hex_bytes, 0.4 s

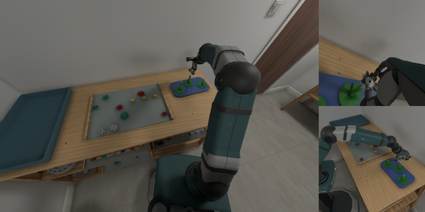R 248 479 692, -4 100 1, 18 0 98, 25, tips 17 19 106, 16 75 108, 6 45 64. Camera 615, 0 80 61, 100 0 0

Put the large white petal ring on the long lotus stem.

7FB7F7877800800800E56800800800800800800800800800
